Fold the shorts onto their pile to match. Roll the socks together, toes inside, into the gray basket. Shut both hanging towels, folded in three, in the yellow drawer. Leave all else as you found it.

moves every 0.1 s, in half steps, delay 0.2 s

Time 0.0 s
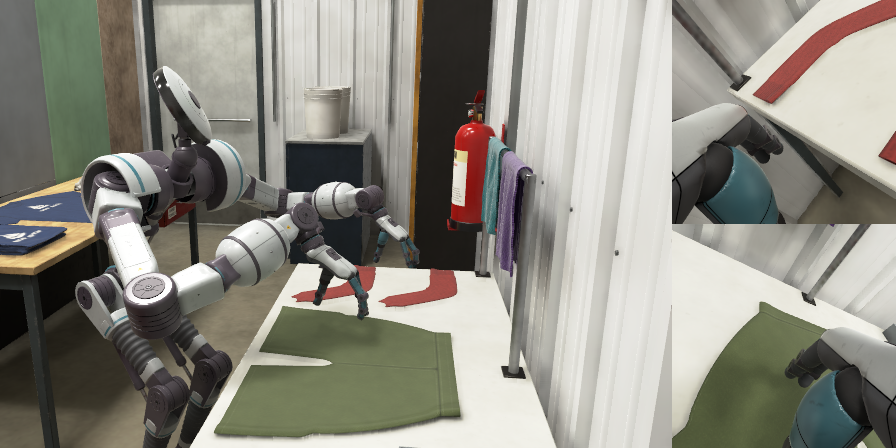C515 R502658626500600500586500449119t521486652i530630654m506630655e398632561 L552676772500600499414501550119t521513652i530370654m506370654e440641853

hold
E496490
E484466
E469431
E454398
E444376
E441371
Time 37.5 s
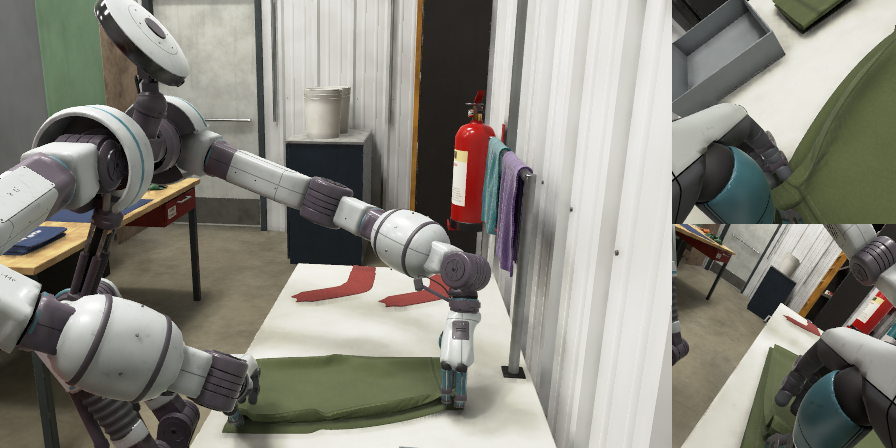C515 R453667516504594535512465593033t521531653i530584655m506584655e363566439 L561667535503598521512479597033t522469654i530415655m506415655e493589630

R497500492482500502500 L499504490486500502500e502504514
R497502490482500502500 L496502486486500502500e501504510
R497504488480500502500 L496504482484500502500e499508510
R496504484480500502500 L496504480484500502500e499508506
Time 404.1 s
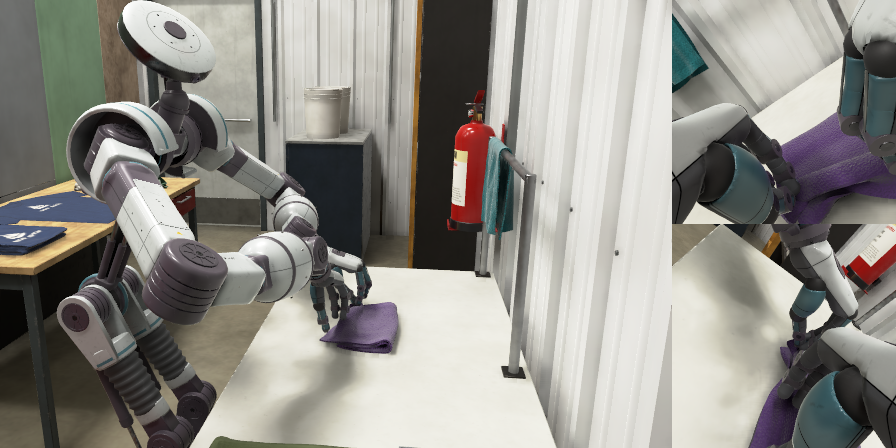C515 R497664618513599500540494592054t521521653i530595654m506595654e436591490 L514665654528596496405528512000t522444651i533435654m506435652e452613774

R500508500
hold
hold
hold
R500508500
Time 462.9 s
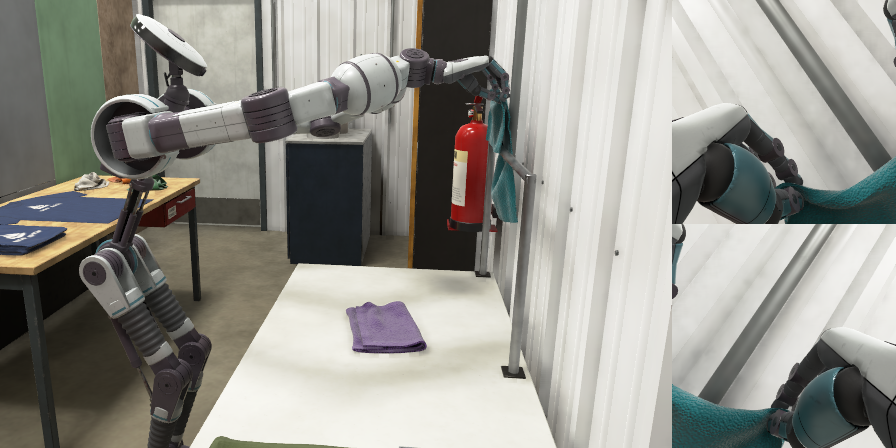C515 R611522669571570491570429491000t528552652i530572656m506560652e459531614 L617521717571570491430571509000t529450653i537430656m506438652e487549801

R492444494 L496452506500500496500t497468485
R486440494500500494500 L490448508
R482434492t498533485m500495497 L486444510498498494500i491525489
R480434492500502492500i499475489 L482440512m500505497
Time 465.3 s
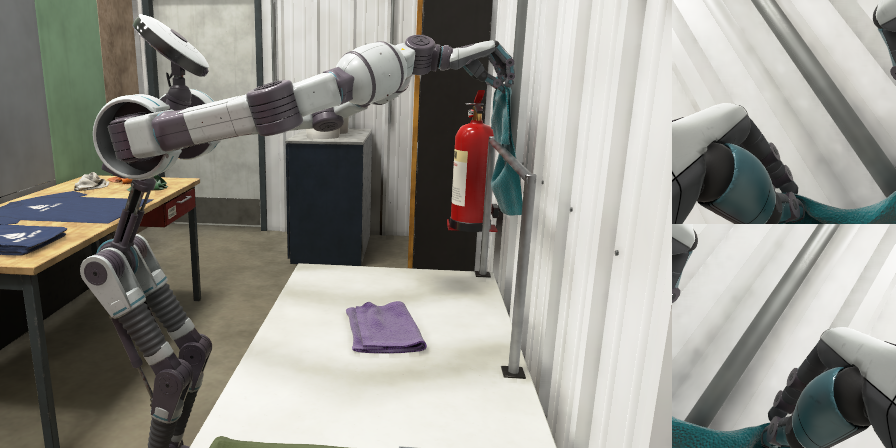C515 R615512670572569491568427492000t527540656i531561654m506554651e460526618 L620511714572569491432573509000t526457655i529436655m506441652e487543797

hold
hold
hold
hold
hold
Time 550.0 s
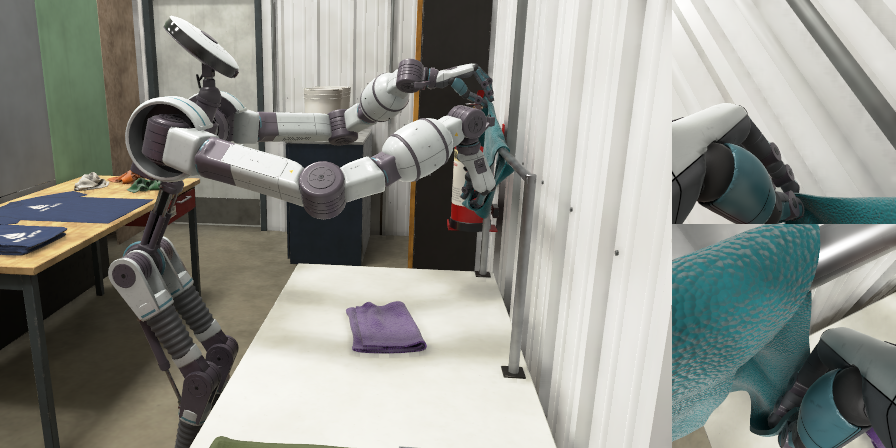C515 R599597687488572569545566440000t511546653i529554652m509565657e491580627 L616525727573567491433574509000t527456655i531435655m506441651e503560824

hold
hold
L492484500
L492478494
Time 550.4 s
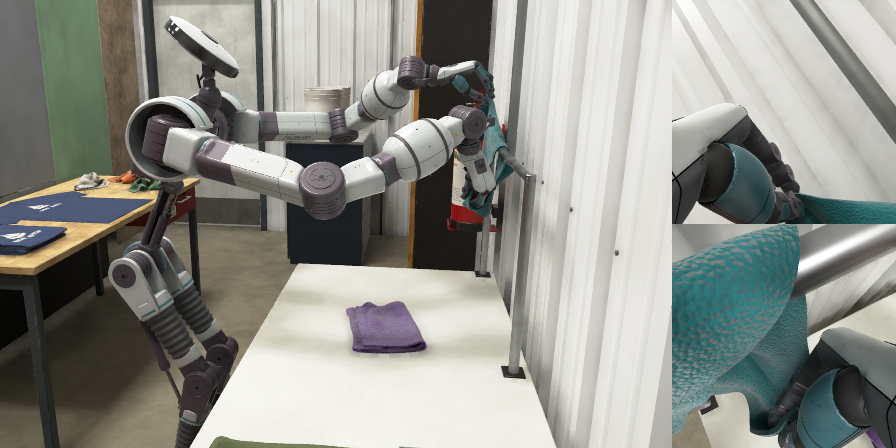C515 R599597687488572569545566440000t511546653i529554652m509565657e491580627 L617524728573567490433574509000t527456655i531435655m506441651e503559824

L492472486
L492470482
L492468478e508480482
L492468476e510478478
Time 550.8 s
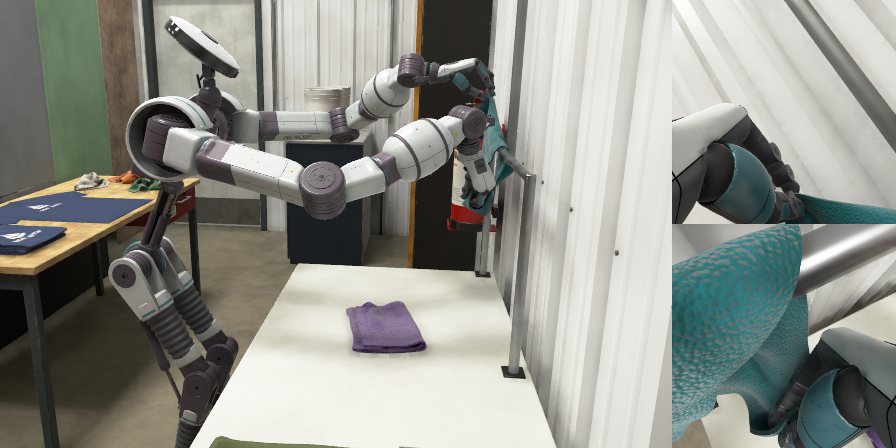C515 R599597687487572569545566440000t511546653i529554652m509565657e491580627 L616522725573568490433574509000t527456655i531435655m506441651e504558822

L490466472e510480476
L488468468e512482472
L488466466e512482470
L488468464e510482470
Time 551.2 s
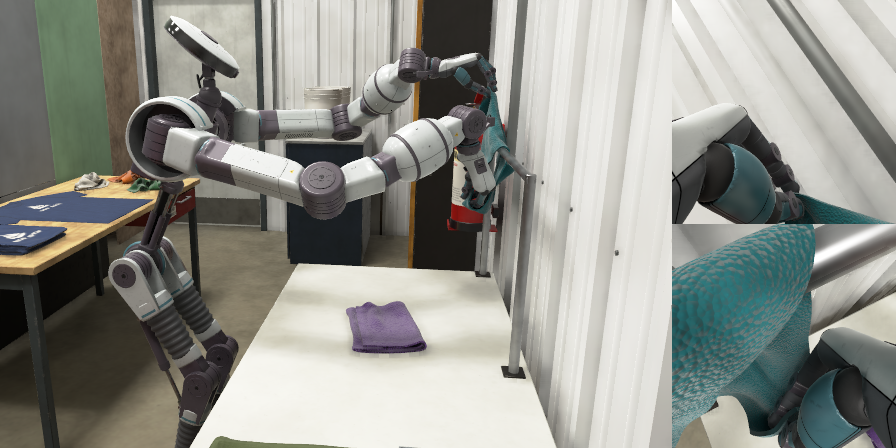C515 R599597687487572569545566440000t511546653i529554652m509565657e491580627 L616518720573568491433574509000t527456655i531435655m506441651e506555818

L486470466
L486472468
L486476470
L488476474
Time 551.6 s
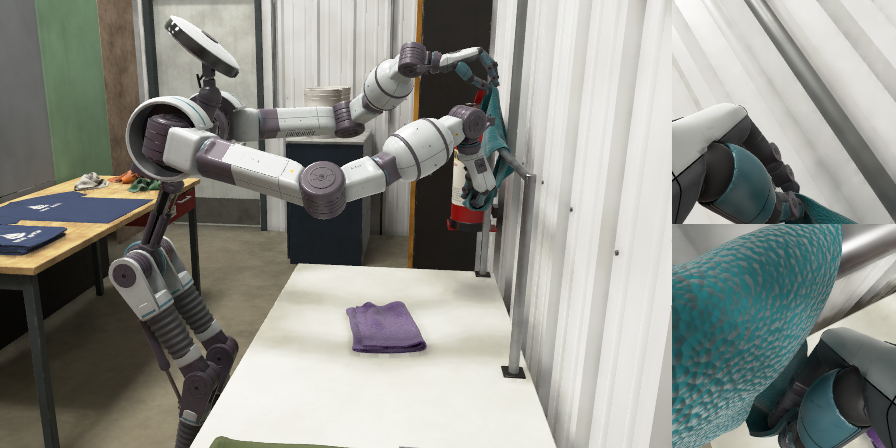C515 R599596687487572569545566440000t511546653i529554652m509565657e491579627 L615514712573568491433574509000t526456655i531435655m506441651e508552812

L488478476
L488478478
hold
hold
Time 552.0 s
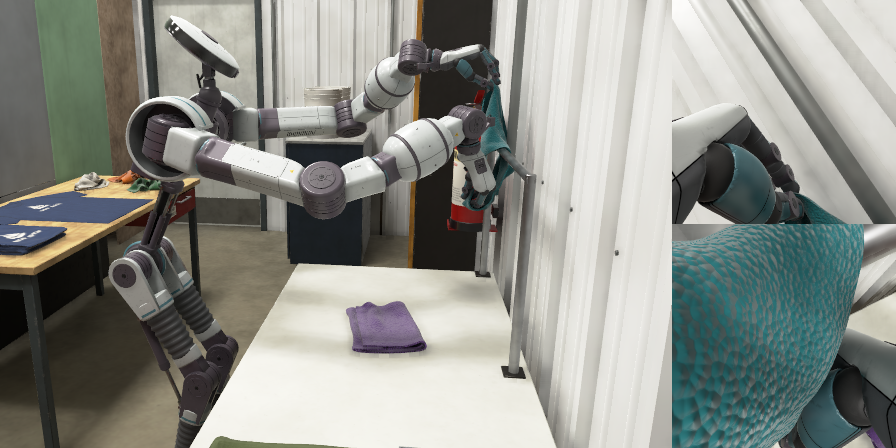C515 R599597687487572569545566440000t511546653i529554652m509565657e491580627 L615512707573568491433574509000t526456655i531435655m506441651e510550806

hold
L490486502
L490494504
L490504510
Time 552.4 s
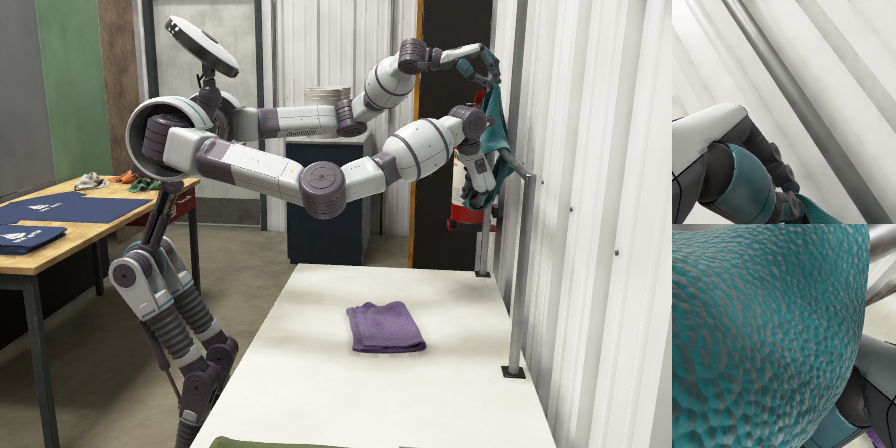C515 R599597687487572569545566440000t511546653i529554652m509565657e491580627 L615512706573568491433574509000t526456655i531435655m506441651e510550805

L490512516e494510522
L492518520e492514528
L494528522e492520528
L496536522e492526526
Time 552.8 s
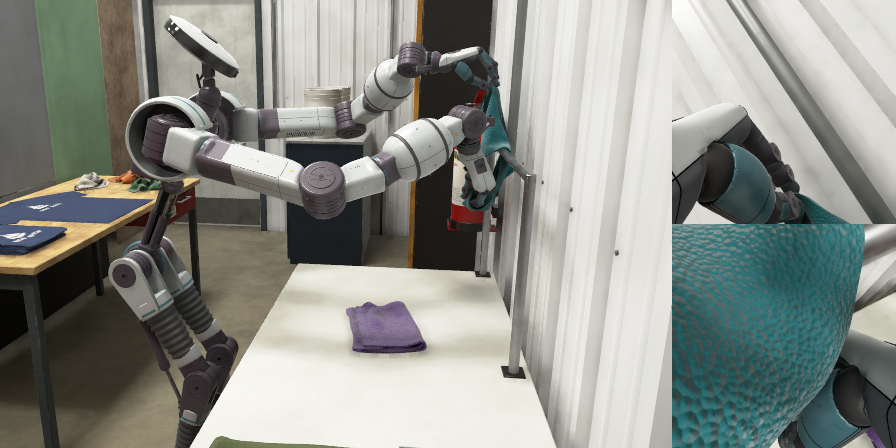C515 R599596687487572569545566440000t511546653i529554652m509565657e491580627 L614514708574567491433574509000t526456655i531435655m506441651e510552807

L496538522e490526528
L498538524
L496536520
L496532518
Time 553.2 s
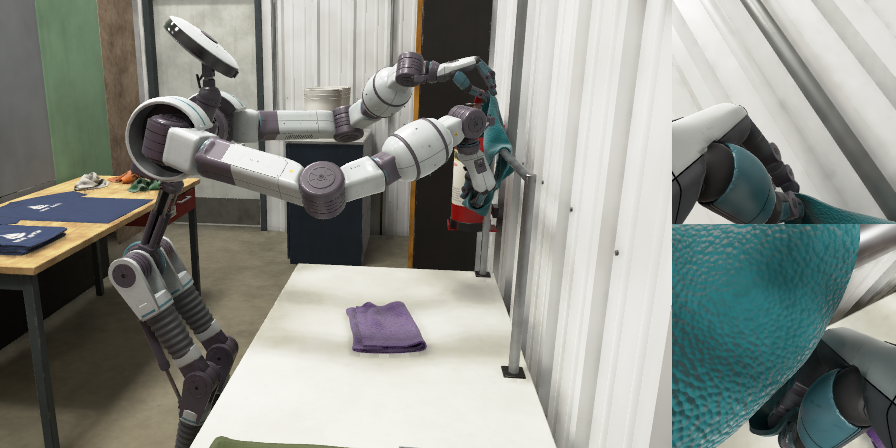C515 R598596687488572569545566440000t511546653i529554652m509565657e491580627 L614522713574567491434574508000t526456655i531435655m506441651e508556813

L498526516
L498522512
L498512506
hold
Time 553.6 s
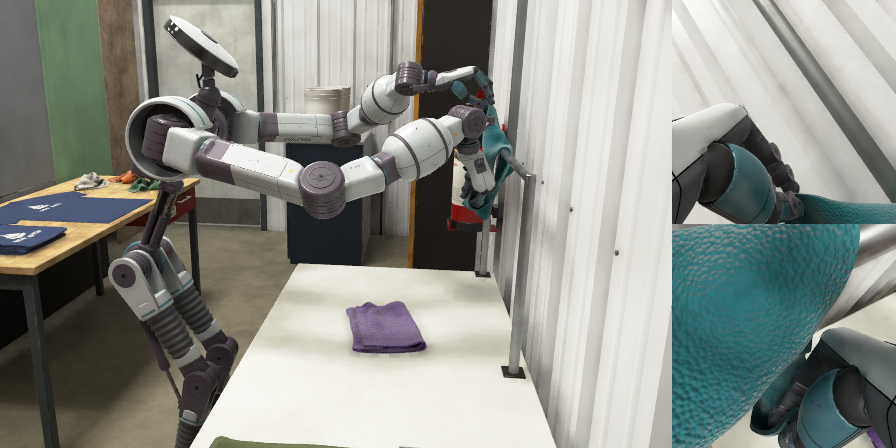C515 R598596687488572569545566440000t511546653i529554652m509565657e491580627 L614528717574567491433574508000t526456655i531435655m506441651e506561817

hold
hold
hold
hold
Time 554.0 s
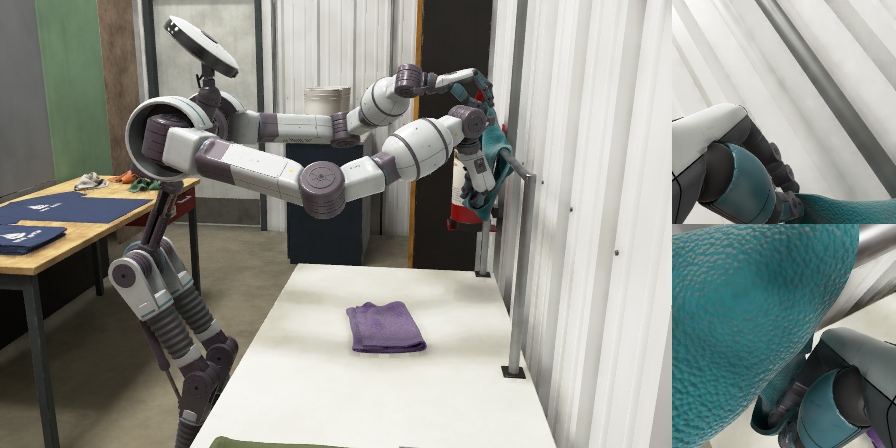C515 R598596687488572569545566440000t511546653i529554652m509565657e491580627 L614529717574567491433574508000t526456655i531435655m506441651e506562818

L496496496
hold
hold
hold
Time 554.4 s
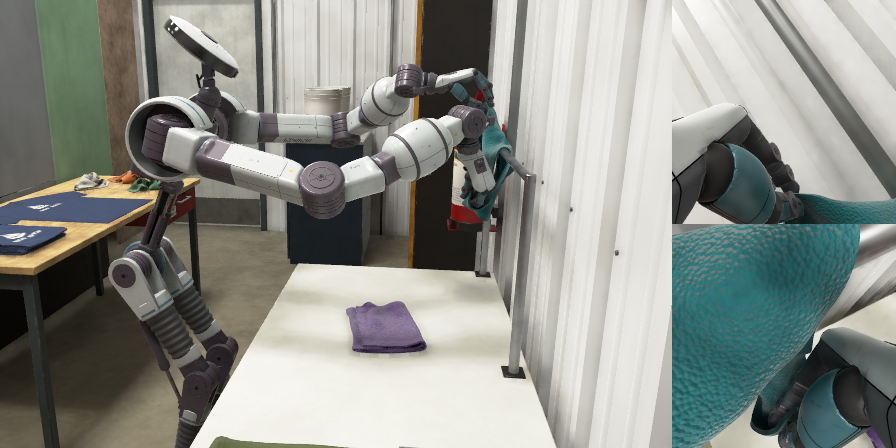C515 R598596687488572569545566440000t511546653i529554652m509565657e491580627 L614529717574567491433574508000t526456655i531435655m506441651e506562818

hold
hold
R480532506
R484526506
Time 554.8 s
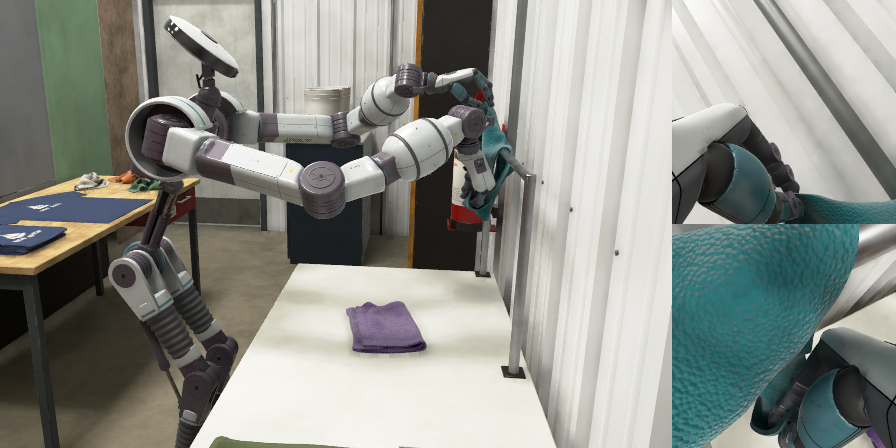C515 R598596687488572569545566440000t511546653i529554652m509565657e491580627 L614529717574567491433574508000t526456655i531435655m506441651e506562818

R490518506500502510500
R496510506
R502504506500502508500
R506498506500500506500
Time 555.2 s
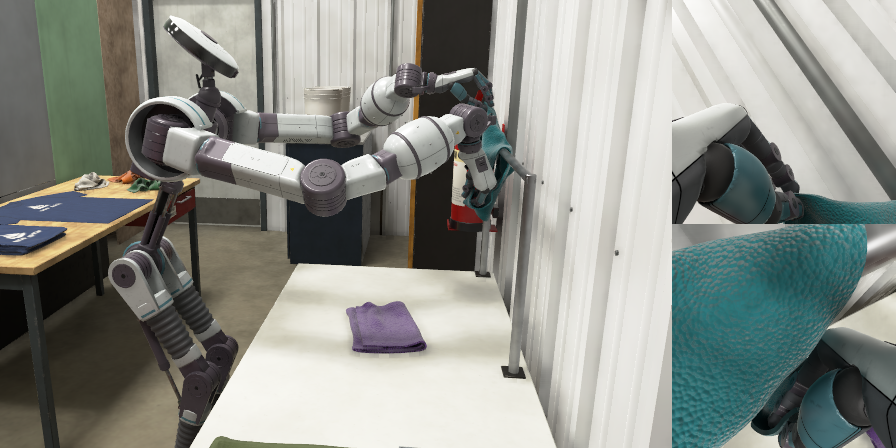C515 R600595688487572568544566439000t511546653i529554652m509565657e491578628 L613529717574567491433574508000t526456655i531435655m506441651e506562818

R510494504
R512488504500502502500
R510490502e506476506
R508492502e504474502
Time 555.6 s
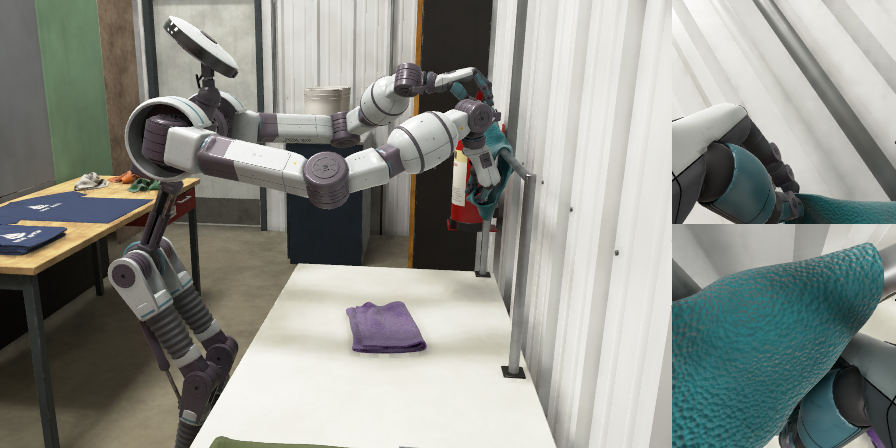C515 R602593689487572568544566439000t510546653i529555652m507566657e494574632 L613529717574567491434574508000t526456655i531435655m506441651e506562817

R504494498498500502500
hold
hold
hold
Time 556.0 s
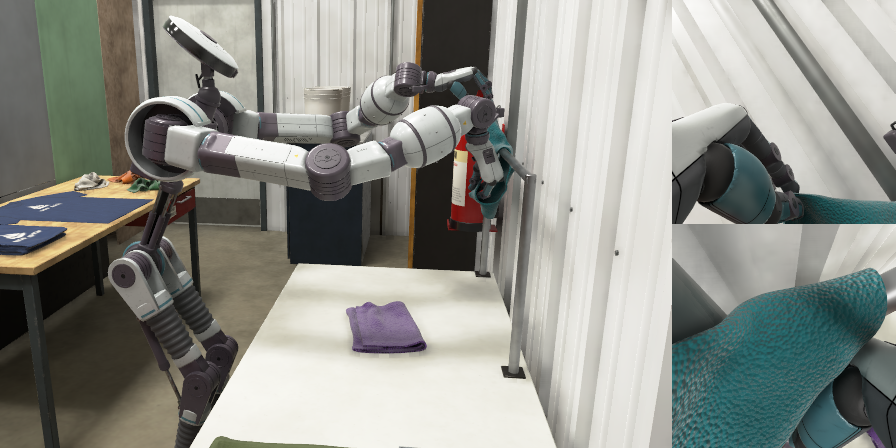C515 R604590689487572568543566438000t510546653i529555652m507566657e495569634 L613528717574567491434574508000t526456655i531435655m506441651e506561818

hold
hold
hold
hold
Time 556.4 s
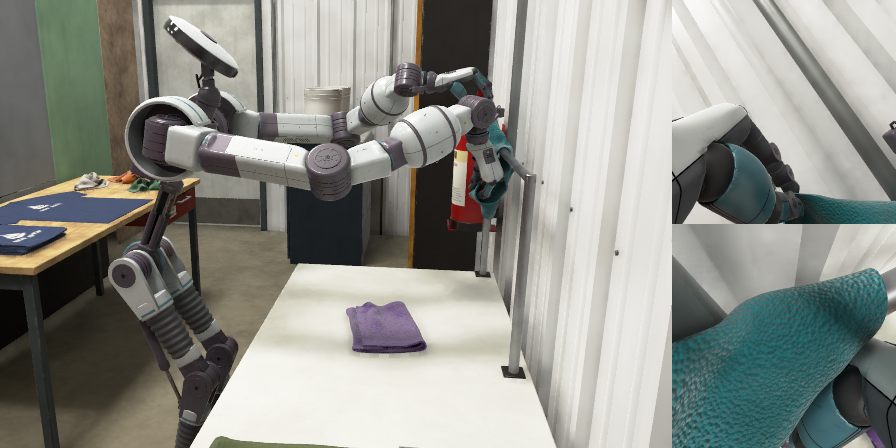C515 R604590689487573568543566438000t510546653i529555652m507566657e495569634 L613529717574567491434574508000t526456655i531435655m506441651e506561818

hold
hold
L500502500
hold
